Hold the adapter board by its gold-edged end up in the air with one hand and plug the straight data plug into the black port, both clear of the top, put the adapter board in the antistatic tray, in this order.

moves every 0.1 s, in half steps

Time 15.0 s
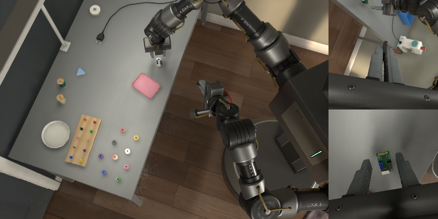C571 R490862440500600500599500514041e540751448 L531795377471557577499420560005e569783274

L499500498511476468500
L502500499510482475500
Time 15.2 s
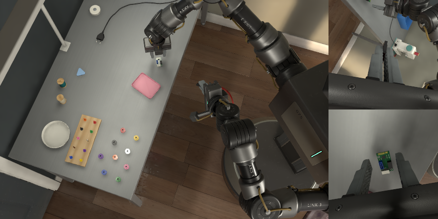C571 R490861440500600500599500514041e540751448 L531795377471557577486418556005e569783273

L500498500507488486500
hold
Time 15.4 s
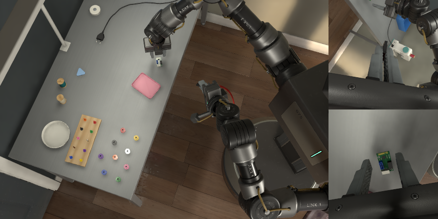C571 R490862440500600500599500514041e540751448 L531794377471557577480418553005e569784274

hold
hold
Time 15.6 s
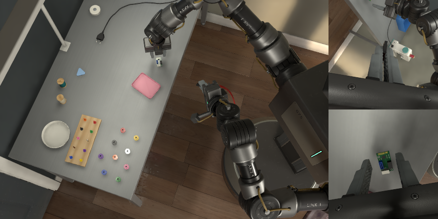C571 R490861440500600500599500514041e540751448 L531794377471557577480418553005e569784274

R500514500500500500495
R500528500500498500500
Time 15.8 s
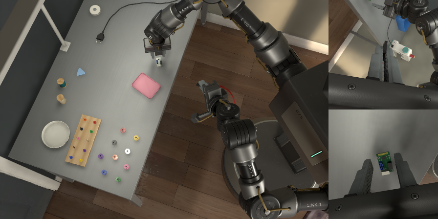C571 R490863440500600500599500514036e540752448 L531794377470557577480418553005e569784274

R500532500
R500528500
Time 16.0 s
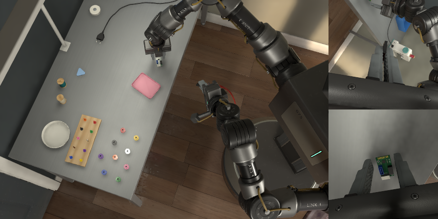C571 R490866440500600500599500515036e539754448 L531795377471557577480418553005e569784274

R500518500
R502512499
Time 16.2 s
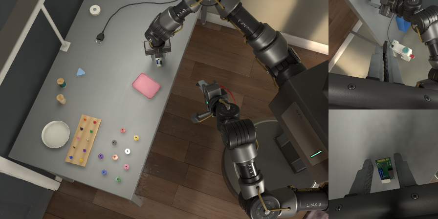C571 R490868440500600500599500515036e538755448 L531795377471557577480418553005e569784274

hold
hold
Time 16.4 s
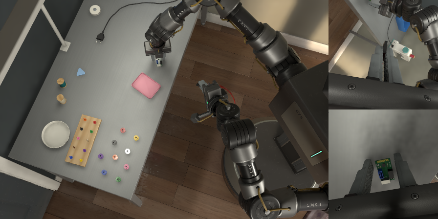C571 R490869440500600500599500515036e537756448 L531794377471557577480418553005e569784274

hold
hold
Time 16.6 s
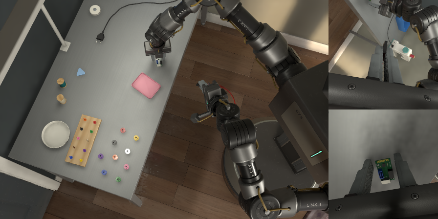C571 R490869440500600500599500515036e537756448 L531795377471557577480418553005e569784274

R500500500502500499464
hold
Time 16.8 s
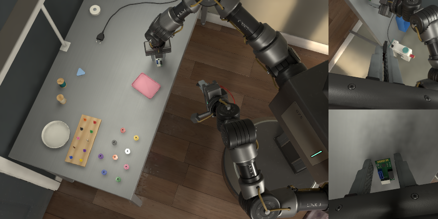C571 R490869440500600500599500515036e537756448 L531794377471557577480418553005e569784274

R499500498500500500500
hold
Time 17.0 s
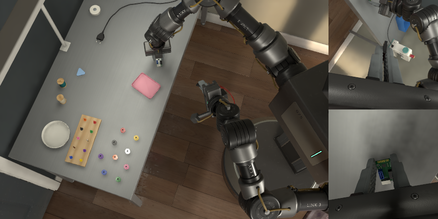C571 R490869440500600500599500515024e537756448 L531795377471557577480418553005e569784274

hold
hold
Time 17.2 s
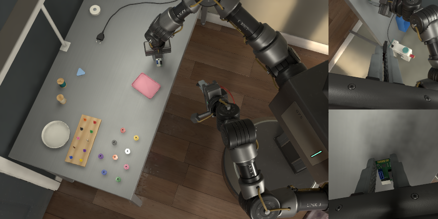C571 R490869440500600500599500515024e537756448 L531795377471557577480418553005e569784274

hold
hold
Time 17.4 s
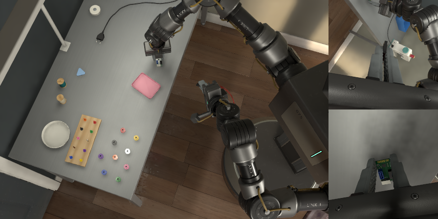C571 R490869440500600500599500515024e537756448 L531795377471557577480418553005e569784274

R503470496499502498500
R506440488497504499500
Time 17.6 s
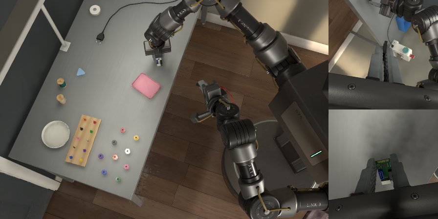C571 R490866439500600499599500514024e538755448 L530795377471557577480418553005e569784274

R514416464489510496500
R527408441483518493500e543460515
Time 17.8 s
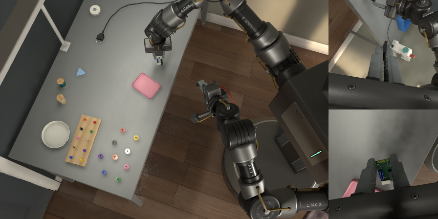C571 R492857435501600495600499510024e542750448 L531795377471557577480418553005e569784274

R534408422477524489500e544466519
R536410412473526486500 L500500500499500498500
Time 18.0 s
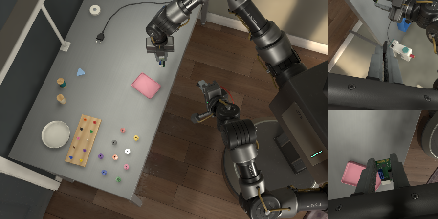C571 R495847427504599487600496501024e546746450 L531795377471557577480418553005e569784274

R537412409473526484500
R538410407474526482500
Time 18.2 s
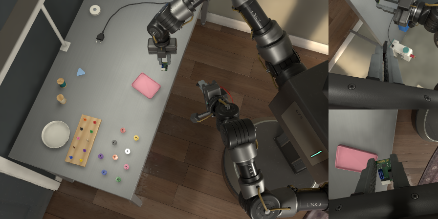C571 R499838418508597477599491493024e550744452 L531795377471557577480418554005e569783274

R538410409474526482500
R538410409474526479500
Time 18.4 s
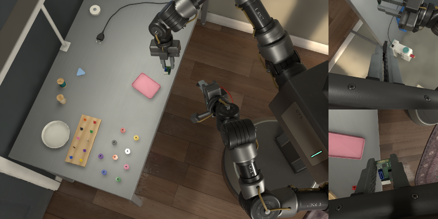C571 R502829409511594468597483485024e554742454 L531794377471557577480418554005e569783274

R538410409474526479500
R539410410475526476500
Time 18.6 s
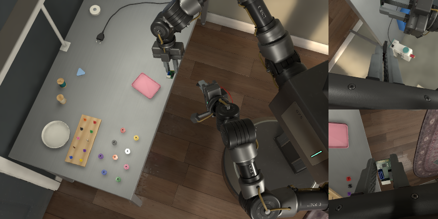C571 R506820400515590459594475478024e556742456 L531795377471557577480418554005e569783274

R546410411476524478500
R554416419480518481500
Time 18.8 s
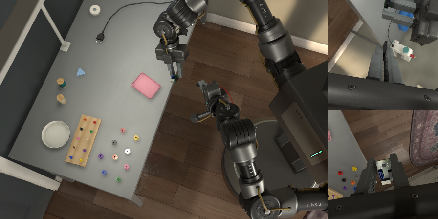C571 R511812391517586452590466473024e558743458 L531795377471557577480418554005e569783274

R565430436485512487500
R567448455492506493500
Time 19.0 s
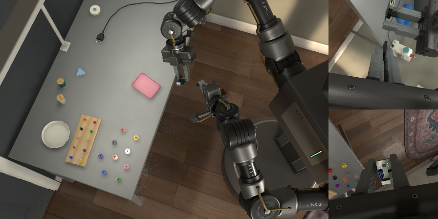C571 R518805386519583447588462471024e561744461 L531795377471557577480418554005e569783274

R558466472
R541478483
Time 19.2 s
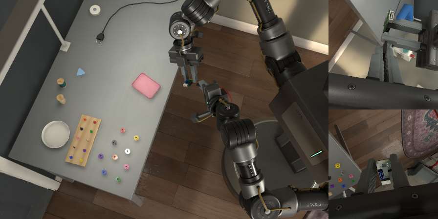C571 R523802383519583447587461471024e564745464 L531794377471557577480418554005e569783274

R523490491499500498500
hold
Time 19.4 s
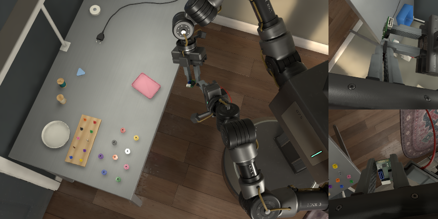C571 R525801383519582447587461471024e565745465 L531794377471557577480418554005e569783274

R502500499
hold
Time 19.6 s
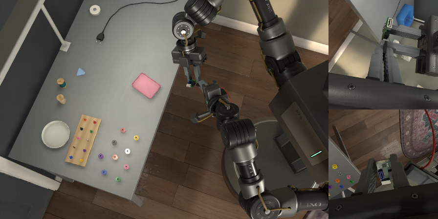C571 R525801383520582446587460471024e565745465 L531795377471557577480418554005e569783274

hold
hold
hold
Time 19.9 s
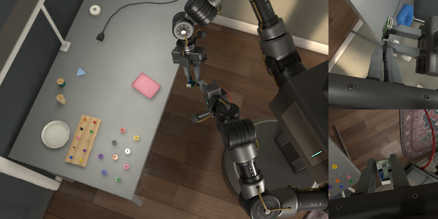C571 R525801382520582447587460471024e565745465 L531794377471557577480418554005e569783274

hold
L499502503
L497504504
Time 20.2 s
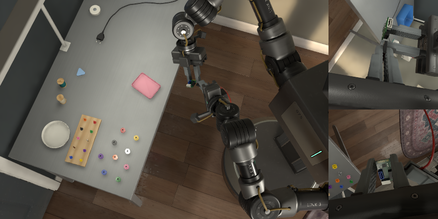C571 R525801383520582447587460471024e565745465 L531795377471557577480418554005e569783274

L495504503501500502500
L492504502
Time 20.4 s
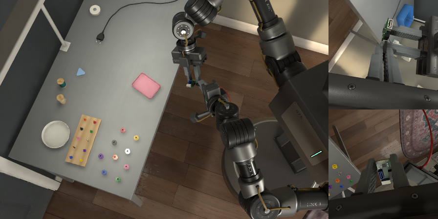C571 R525801383520582447587460471024e565745465 L530795378471557577480418554005e569784274

L494502501
L495502503
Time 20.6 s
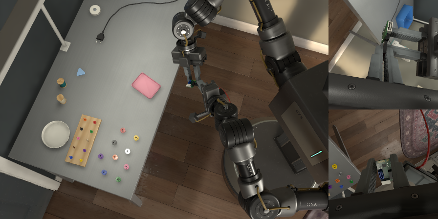C571 R525801382520582447587460471024e565745465 L529796378471557577480418554005e569784275

L495502503
L495502503
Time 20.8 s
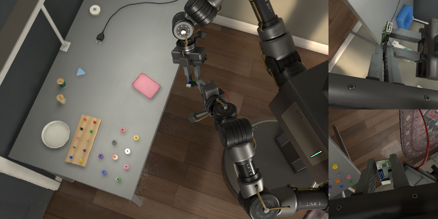C571 R525801383519582447587460471024e565745465 L529796378471557577480418553005e569784275

L492504502
L488506503500500500500
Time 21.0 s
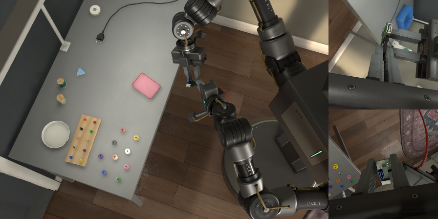C571 R525801383519582447587460470024e565745465 L528796379471557577480418553005e569784275

L487506504
L485508505
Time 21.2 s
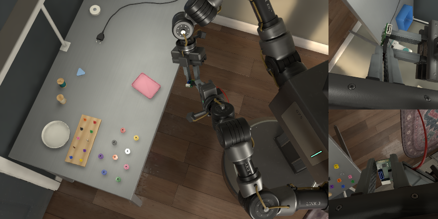C571 R524801383519583447587461469024e565745465 L527796379471557577481418553005e569784276

L483508506
L482510504
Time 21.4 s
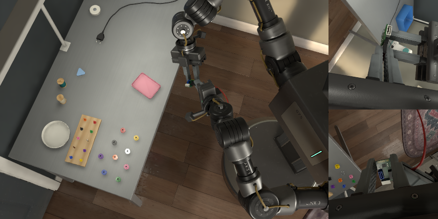C571 R524802383518583447587461469024e565745465 L527797379472557577481418553005e569784276

L487508504
hold
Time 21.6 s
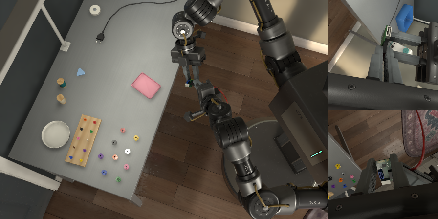C571 R524802383518583447586461468024e565745465 L526797379472557577481418553005e569784276

L496504500
L504500498
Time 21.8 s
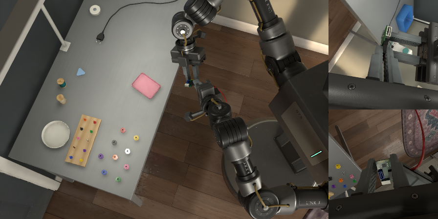C571 R524802383518583447586461469024e565745465 L526797379472557577481418553005e569784276

L507498497
L509496496
